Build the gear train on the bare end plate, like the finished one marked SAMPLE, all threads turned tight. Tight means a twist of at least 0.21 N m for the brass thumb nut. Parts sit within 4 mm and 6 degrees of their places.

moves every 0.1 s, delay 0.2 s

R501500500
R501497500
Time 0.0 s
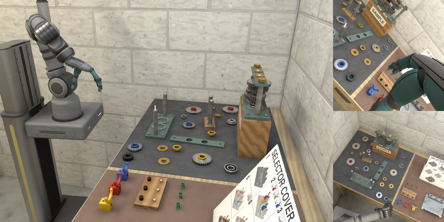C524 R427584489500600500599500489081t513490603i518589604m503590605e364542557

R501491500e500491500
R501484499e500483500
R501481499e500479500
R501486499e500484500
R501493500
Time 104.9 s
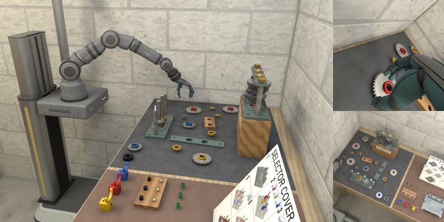C524 R525644623500600500600500500044t513511604i520567606m505568605e428564616

B538500500
B549500501
B557500501
B562500500
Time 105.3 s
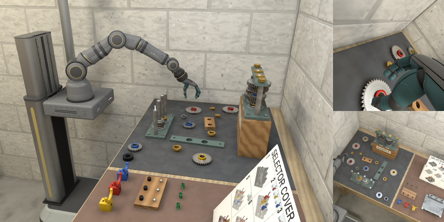C524 R539644620500600500600500500044t513511604i520567606m505568605e443564613

B564500500
B564500501
B561500501
B554500500
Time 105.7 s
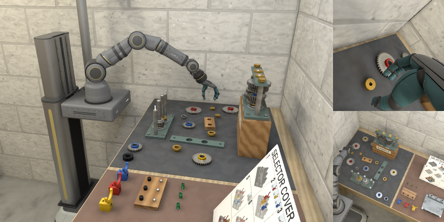C524 R566645615500600500600500501044t513511604i520567606m505568605e469564607

B545500500
B533500500
R498498500 B521500500
hold
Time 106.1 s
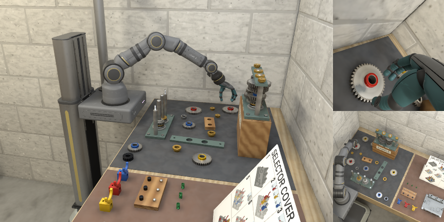C524 R586645610499600500600501501044t513511604i520567606m505568605e488564603

hold
hold
hold
hold
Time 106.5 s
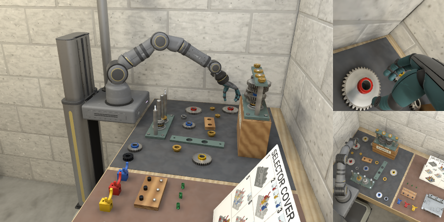C524 R587644610500600500600500501044t513511604i520567606m505568605e490564603

hold
hold
R502510502
R505521505
R506530507
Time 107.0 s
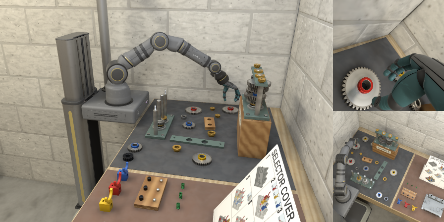C524 R587645610500600500600500501044t513511604i520567606m505568605e490564603

R506531507
R504527506
R502521504
R501513502
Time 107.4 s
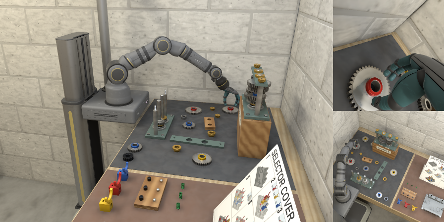C524 R589655613499600500600501500044t513511604i520567606m505568605e494571605

hold
hold
Rt500503500i500497500m500497500
Rt500505500i500495500m500495500
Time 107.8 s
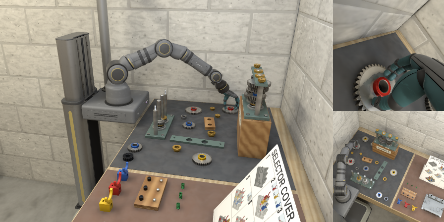C524 R590658613500600500600500501043t513511604i520567606m505567605e495573605

Ri500495500
Rt500505500i500494500m500495500
Rt500504500i500494500m500495500
Rt500504500i500494500m500495500
Rt500499500i500494500m500495500
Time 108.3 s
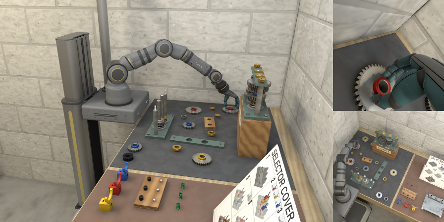C524 R590658613500600500600500501033t513516604i520562606m505562605e495573605

R499501499500500500500t500500499i500498500m500499500
R499501499t501514497i499492498m500494498
Rt503529491i498487496m500488495
Rt504537485i497481493m499483492
hold
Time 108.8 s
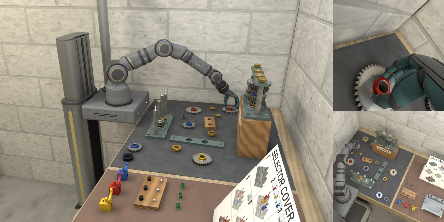C524 R590658613500600500600500501027t513519604i520559606m505559605e495573605

Rt504535485i498480493m499482492
R500500499m500482493
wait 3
R499489499500498500500
R496477498500494500500
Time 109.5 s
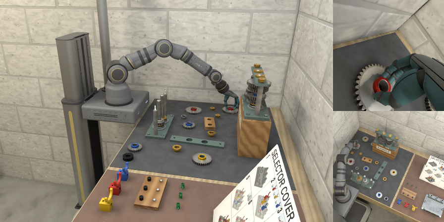C524 R589658613500600500600500500026t513520604i522558605m505558605e495573605

R487462493500488500500
R476452489501483499500
R463449483501479499500
R455452481500476499500
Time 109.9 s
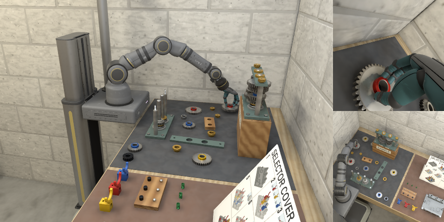C524 R586650612500600500599500511026t513520604i522558605m505558605e492565599

R448457478500475500500
R445463477500475500500
R443468476500476500500
R441471475500476500500
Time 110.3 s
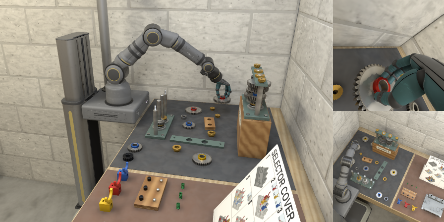C524 R568635604500600500592500540026t513520604i522558605m505558605e479551583

R440474475500475500500
R440476475500475500500
R440477475500475501500
R440477475500476501500
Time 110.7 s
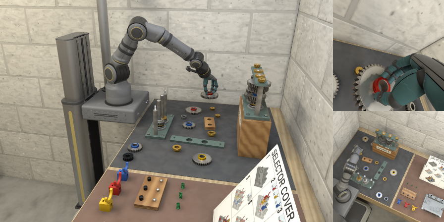C524 R551628597501600500579500561026t513519604i522558605m505558605e463544573

R440477475500476501500
R440477475500476501500
R440478475501475501500
R440479475501475501500
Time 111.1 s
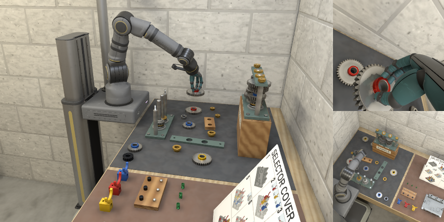C524 R531621589501600499560500580026t513519604i522558605m505558605e449538576

R439481475501475501500
R439482475501476500500
R440486475501477500500
R443491476501478500500
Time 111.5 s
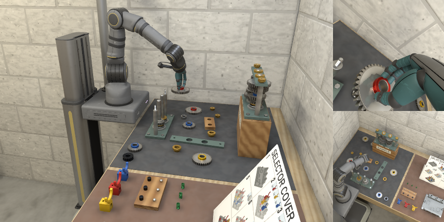C524 R509614580501600500533500594026t513519604i522558605m505558605e444535592

R455501481500481501500
R468508487500485501500
R483508492500490501500
R492505496
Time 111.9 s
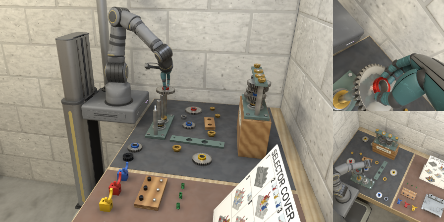C524 R495615574501600500513500599026t513519604i522558605m505558605e444535597

hold
hold
hold
R501501499
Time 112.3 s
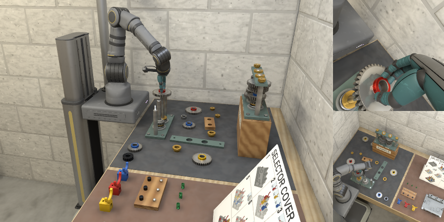C524 R493617574500600500510500600026t513519604i522558605m505558605e444535596

R501504499
R501506499t505535485i495480493m499482492
R501507499
R501510500
R501514500
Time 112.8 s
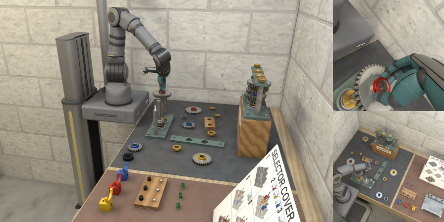C524 R494618574500600500510500600026t513519604i520558605m504558605e443535593

R500522500
R500529499
R500535499t501536484
R500536499
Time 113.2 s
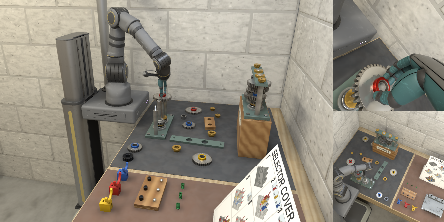C524 R494624574500600500510500600026t516519604i518558605m503557605e443535587

R500532500
R500526500
R500516500t500536484
hold
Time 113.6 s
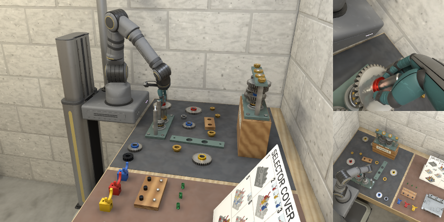C524 R494636574500600500510500600026t516519604i518558605m503557605e444538574

hold
R501499499
Rt500536484i500480493m501483492
hold
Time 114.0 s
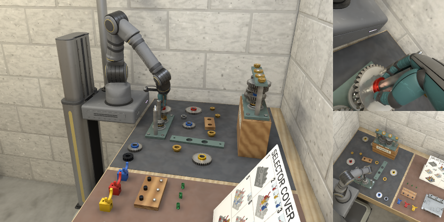C524 R494640574500600500510500600026t514519604i518558605m503557605e444538572

hold
hold
R500500500t502526491i497487496m500487495
Rt502508499i499496500m500495499
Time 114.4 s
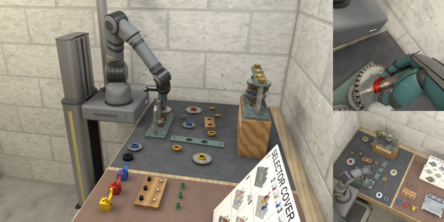C524 R494640574500600500510500600026t510520604i522557605m505558605e444538572

Rt502499500i500501500m499500500
Rt502499500i500502500m500501500
Rt501499499i500502499m500502499
Rt501493500i499508500m500508500
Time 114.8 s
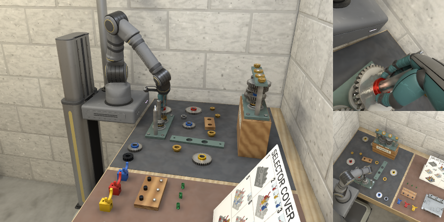C524 R494640574500600500510500600026t511519604i521557606m504558606e444538572

Rt501492500i499508500m500508500
Rt501494500m501505500
Rm501502500
hold
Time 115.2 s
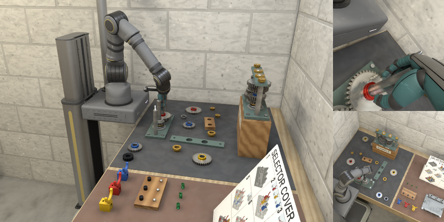C524 R494640574500600500510500600040t512513604i521565605m505566605e444538572

R501497499t500500501
R501486499
R501472499500501500500
R499454499500504500500
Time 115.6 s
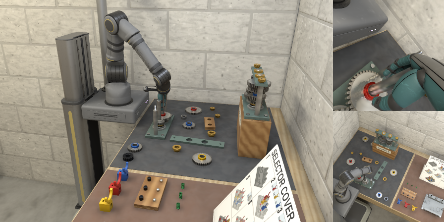C524 R494639574500600500510500600043t512511605i520567605m505566605e444538573

R497443497500507500500t500501500i500499500
R491440491501511500500
R483447483501514500500
R472466473501516500500e504503535
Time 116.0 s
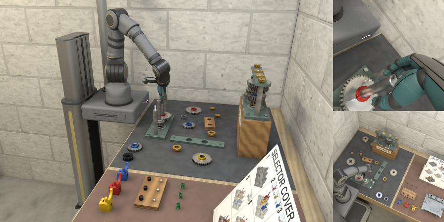C524 R493625573500600499515501599042t512512605i520566605m505566605e443535593

R462487464500517500500
R457508457500518501500
R458522453500518501500
R462530449500518501500
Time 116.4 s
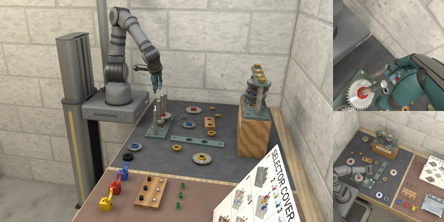C524 R484614564501600500533500595041t512512605i520566605m505566605e444535600

R468534445500519501500
R474535442500519501500
R480535439500519501500
R485535438499519501500
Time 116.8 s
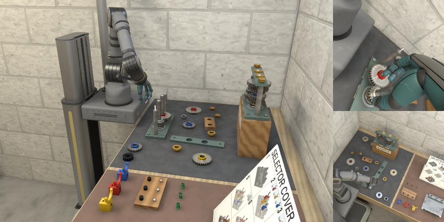C524 R471623548500600500552500586041t512512605i520566605m505566605e439535583

R489535437499519500500e474524440
R492535437499519500500
R495533439499518500500
R497528448499515501500
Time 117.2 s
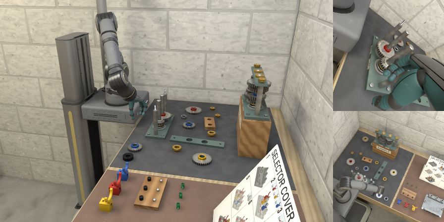C524 R466636525500600501571499571041t512512605i520566605m505566605e430542563

R499521460499512501500
R500513476
R501506488
hold
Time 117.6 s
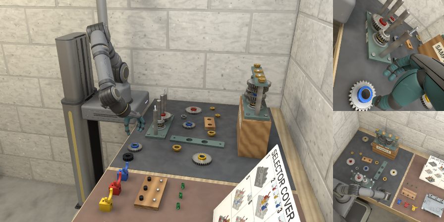C524 R465643511500600501580500560041t512512605i520566605m505566605e427550552

hold
hold
R501500500
hold
hold
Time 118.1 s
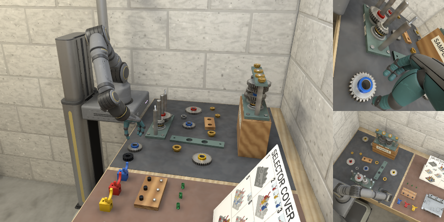C524 R465644509499600500581501559041t512512605i520566605m505566605e427551551

R501500501
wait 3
R501510505
R501521509
R501529511501500499500
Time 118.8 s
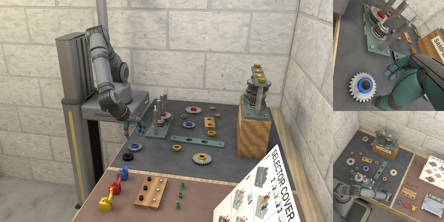C524 R465645510499600500581501559041t512512605i520566605m505566605e427551551

R501531510
R501527508
R501522505
R500513503
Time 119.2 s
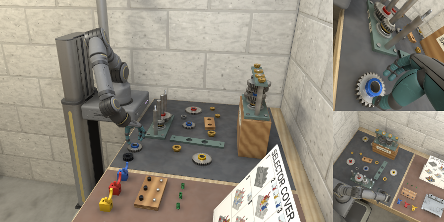C524 R465656513500600501581499559041t512512605i520566605m505566605e426554548

R500507501
hold
Rt501503500i500497500m500497500
Rt501505500i500495500m500495500
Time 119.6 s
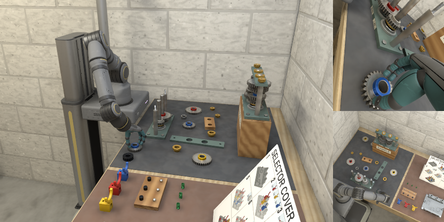C524 R465658514500600501581499559041t512512605i520566605m505566605e426555546

hold
Rt501505500i500495500m500495500
Rt500505500i500495500m500495500
Rt500505500i500495500m500495500
Rt500506500i499500500m500499500
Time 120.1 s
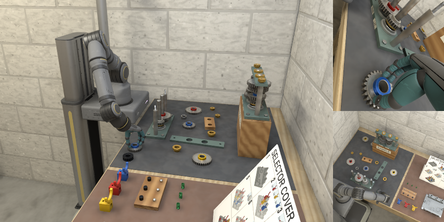C524 R465658514500600500581500559032t512515605i521559606m505560605e426555546

R501501500t500506500
Rt500503500i499498500m500499500
Rt501515496i499490498m500492497
Rt503528490i498483495m499485494
Rt505538484i498479493m499481492
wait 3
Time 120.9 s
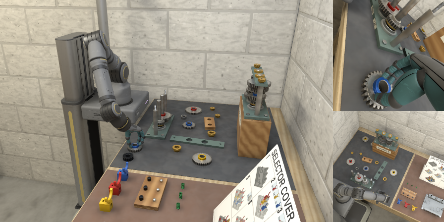C524 R465658514500600500581500559026t513519605i522557605m505557605e426555546

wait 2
R501489501500499500500
R501475503500497500500
R501457510500494500500
R500444520500492500500
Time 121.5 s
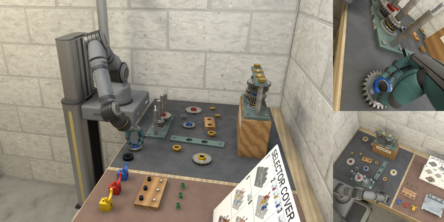C524 R465655514500600500580500560026t513519605i522557605m505557605e426554548

R500442533500490500500
R500446544500489500500
R503452553500489500500
R507457557500489500500
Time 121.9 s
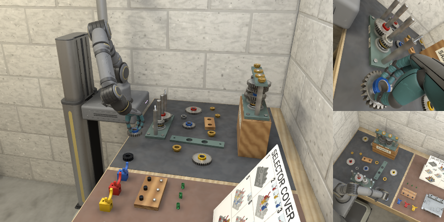C524 R465636525500600500573500569026t513519605i522557605m505557605e429543562

R516459557501489500500
R526460554501488500500
R537461547501488500500
R545464540501489500500
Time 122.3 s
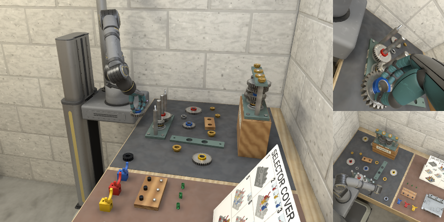C524 R469624541501600499565500576026t513519605i522557605m505557605e438535583

R549471534501489500500
R549480529501490500500
R538495522501492500500
R526508514501494500500
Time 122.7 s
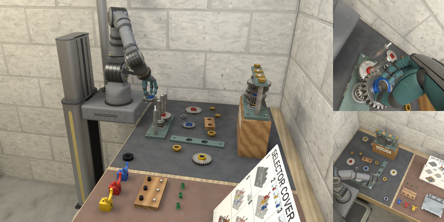C524 R484614553500600500555500584026t513519605i522557605m505557605e443535594

R513511507t504536484i496480492
R506507502
hold
hold
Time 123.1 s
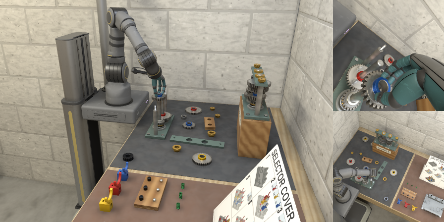C524 R490616557500600500550500587026t512519604i522557605m505557605e442535591

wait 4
R500499499
hold
hold
R500502499
R500506500
R500508500
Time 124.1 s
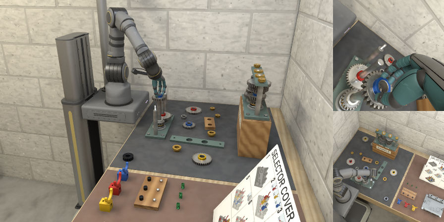C524 R490616557500600500550500587026t511519604i522557605m505557605e442535591

R500509500
R500510500t506536484i495480492
R500513499
R500521499
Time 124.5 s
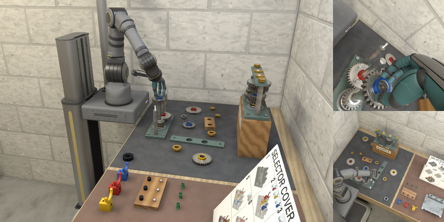C524 R490620557500600501550500587026t512519604i521557605m505557605e442535589

R500530499
R500537499
R501538499e493507463
R501535500
